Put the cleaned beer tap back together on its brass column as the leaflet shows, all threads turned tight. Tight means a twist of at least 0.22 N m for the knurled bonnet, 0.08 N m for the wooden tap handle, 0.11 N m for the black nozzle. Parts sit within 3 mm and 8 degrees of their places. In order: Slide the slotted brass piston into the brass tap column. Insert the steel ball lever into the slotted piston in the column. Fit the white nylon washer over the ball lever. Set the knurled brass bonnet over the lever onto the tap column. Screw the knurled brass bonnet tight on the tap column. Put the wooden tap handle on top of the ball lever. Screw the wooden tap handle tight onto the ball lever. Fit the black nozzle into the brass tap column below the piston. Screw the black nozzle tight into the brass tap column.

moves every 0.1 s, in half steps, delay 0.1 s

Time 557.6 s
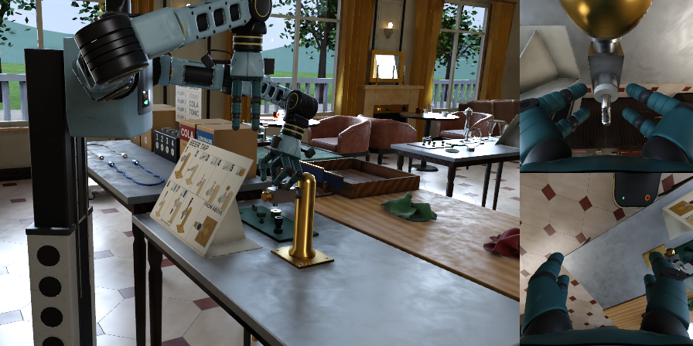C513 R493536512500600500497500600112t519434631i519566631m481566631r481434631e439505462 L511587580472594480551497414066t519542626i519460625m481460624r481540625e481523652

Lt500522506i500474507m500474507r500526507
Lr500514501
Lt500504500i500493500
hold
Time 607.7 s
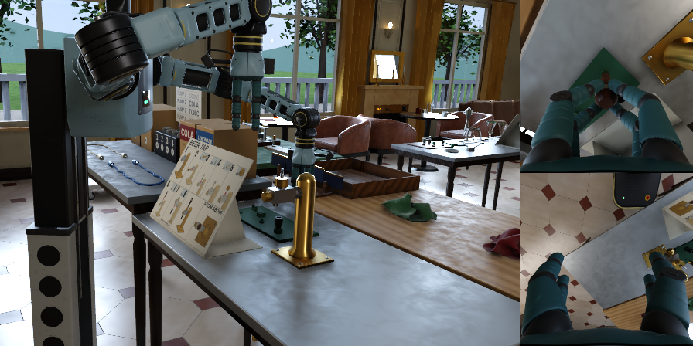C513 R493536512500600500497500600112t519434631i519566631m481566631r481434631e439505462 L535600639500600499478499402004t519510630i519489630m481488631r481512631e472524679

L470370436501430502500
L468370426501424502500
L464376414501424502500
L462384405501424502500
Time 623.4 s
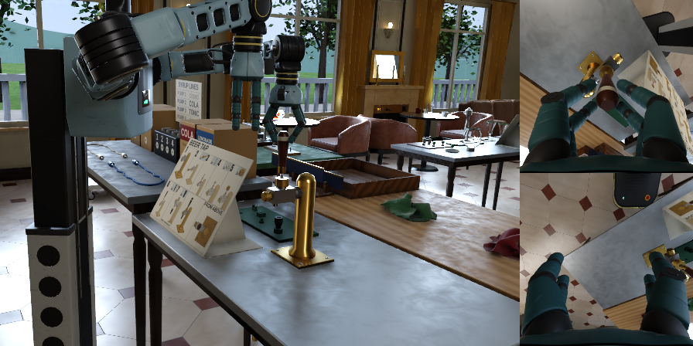C513 R493536512500600500497500600112t519434631i519566631m481566631r481434631e439505462 L516555583500600500400500499027t519522631i519478631m481479631r481521631e481506651

L497498503500346500500
L497498503499346498500
L497498503499346498500
L497500503500346500500
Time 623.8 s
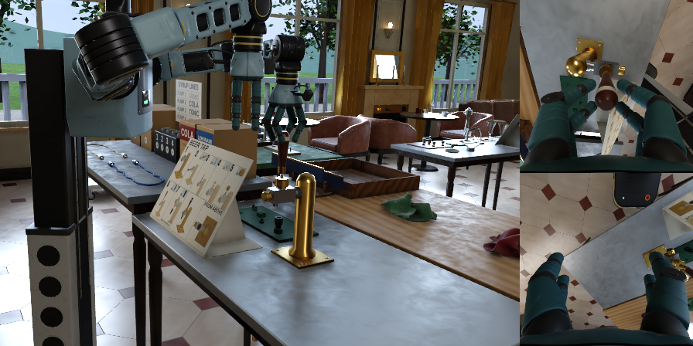C513 R493536512500600500497500600112t519434631i519566631m481566631r481434631e439504462 L516555583500600500437500422027t519522631i519478631m481479631r481521631e481505651

L497500503500346500500
L499500502500346500500
L499498502500346500500
L498498501500346500500
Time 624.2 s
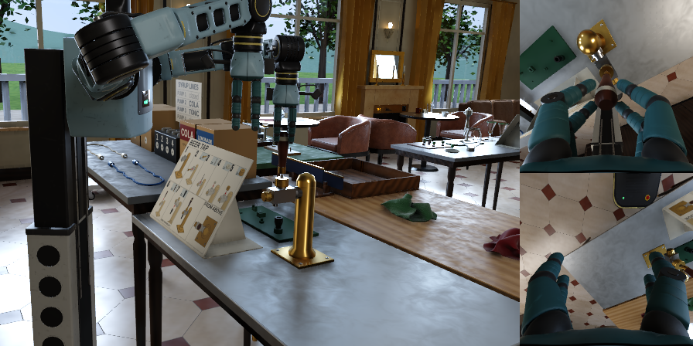C513 R493536512500600500497500600112t519434631i519566631m481566631r481434631e439505462 L516555583500600500530500405027t519522631i519478631m481479631r481521631e480504651

L497498503500346500500e498484494
L497500503500346500500
L497498503500346500500
L499498502500346500500
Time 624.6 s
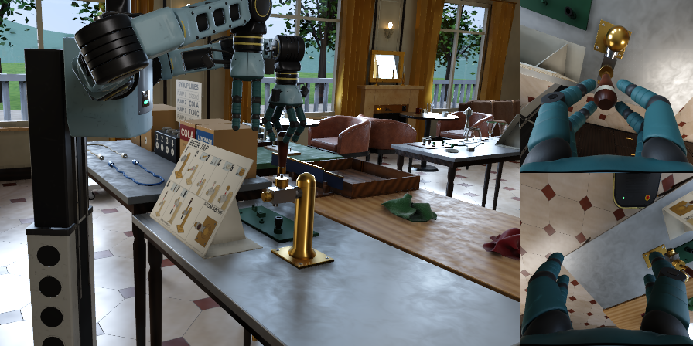C513 R493536512500600500497500600112t519434631i519566631m481566631r481434631e439504462 L516555583500600500588500452027t519522631i519478631m481479631r481521631e480501651

L497498503501346502500
L499498502500346500500
L497498503500350500500t500496500i500505500m500505500r500495500
L496500501500372500500
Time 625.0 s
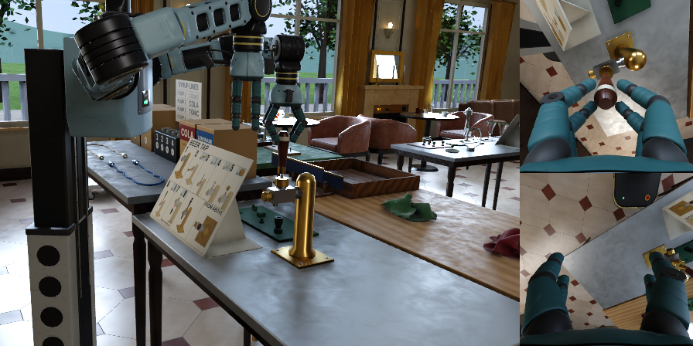C513 R493536512500600500497500600112t519434631i519566631m481566631r481434631e439504462 L516555583500600500593500537027t519521631i519478631m481479631r481521631e479499651

L496500501500402500500t500496500i500505500m500505500
L499500502500440500500t500496500i500505500m500505500r500495500
L499498502t500496500i500505500m500505500r500496500
Lt500496500i500505500m500505500r500496500
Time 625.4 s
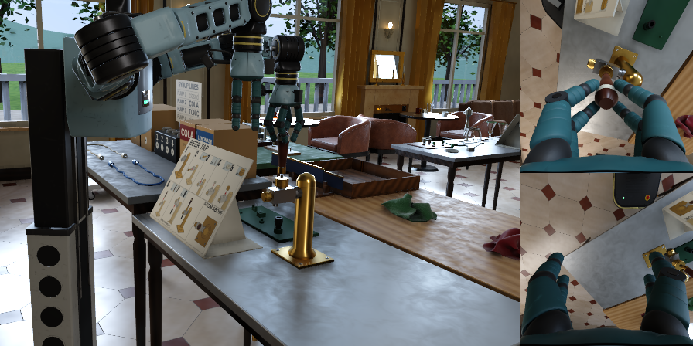C513 R493536512500600500497500600112t519434631i519566631m481566631r481434631e439504462 L516555583500600500561500579016t519516631i519484631m481485631r481515631e479498650

Lt500496500i500505500m500505500r500495500
Lt500501500i500500499m500506500
Lt500498499i500504498m500504498r500496498
L497500503500526500500t500495498i500509496m500508496r500492496
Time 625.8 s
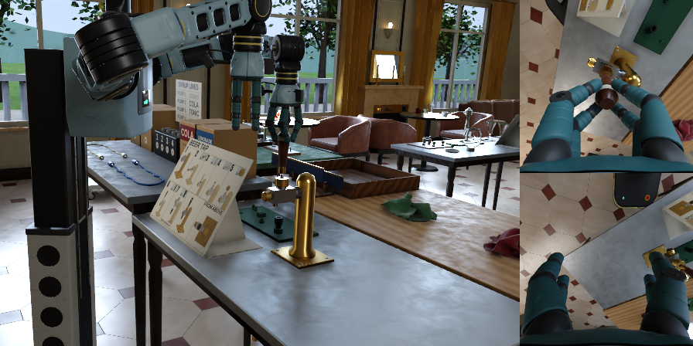C513 R493536512500600500497500600112t519434631i519566631m481566631r481434631e439504462 L516555583500600500559500581012t519515631i519487631m481489632r481513631e479498650

L497500503500574500500i500508497m500506496r500494497
L497498503500616500500
L497498503500642500500m500505498r500494498
L497498503500650500500i500508497m500506497r500493497
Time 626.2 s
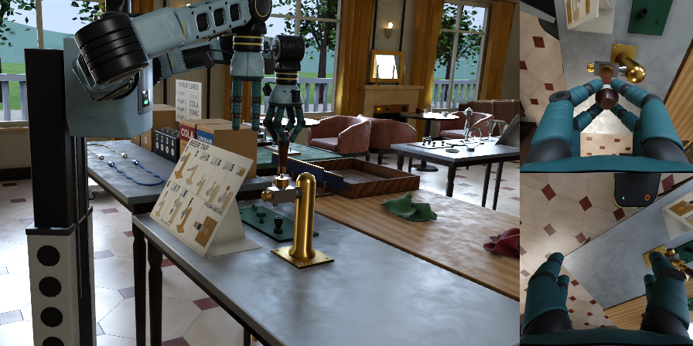C513 R493536512500600500497500600112t519434631i519566631m481566631r481434631e439504462 L516555583500600500591500540009t519513631i519488630m481490630r481512630e480500651

L496498501500654500500t500495498i500509497m500507497r500492497
L499498502500654500500i500510496m500508497e501508498
L499498502500654500500
L497498503498654501500t499495498
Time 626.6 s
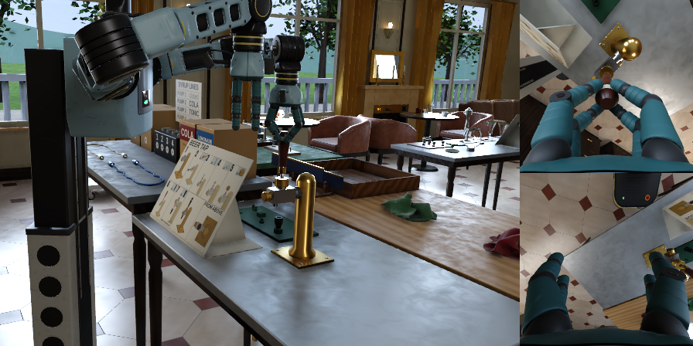C513 R493536512500600500497500600112t519434631i519566631m481566631r481434631e439505462 L516555583500600501584500446008t519513630i519488631m481491630r481511630e480502651

L496498501498654501500m500506498
L497498503498654501500
L497498503499654498500
L497498503499654498500
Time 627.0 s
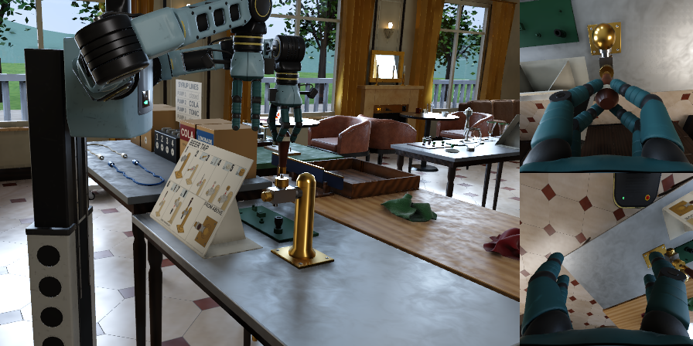C513 R493536512500600500497500600112t519434631i519566631m481566631r481434631e439505462 L516555583500600500512500401008t519513630i519488630m481491630r481510630e480504651

L496498501499654498500
L498498501500654500500
L499500502500654500500
L499500502500654500500
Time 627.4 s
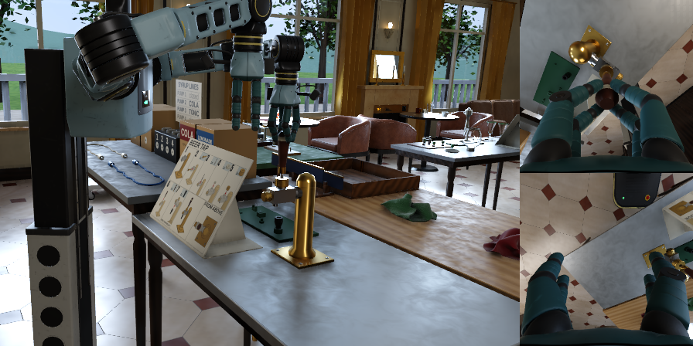C513 R493536512500600500497500600112t519434631i519566631m481566631r481434631e439505462 L516555583500600500440500420008t519512630i519488630m481491630r481510630e481506651

L497500503498654501500
L497498503498654501500
L497498503500654500500
L497498503500654500500
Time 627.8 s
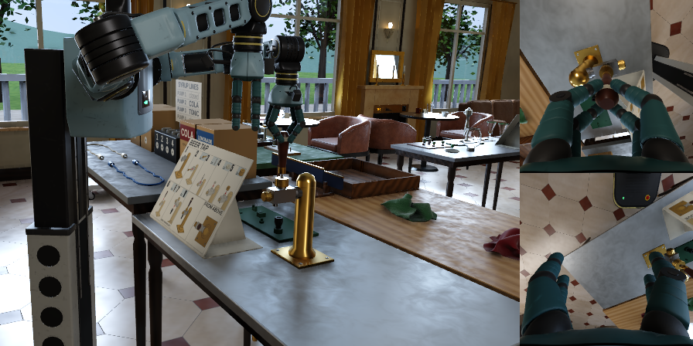C513 R493536512500600500497500600112t519434631i519566631m481566631r481434631e439505462 L516555583500600500400500506008t519512630i519488630m481491630r481510630e481507651

L497498503500656500500
L497498503500640500500t500497499i500505498m500503499r500497499
L499498502500614500500t500499500i500499500m500500499r500499500
L499498502500578500500t500502500i500498500m500498500r500502500
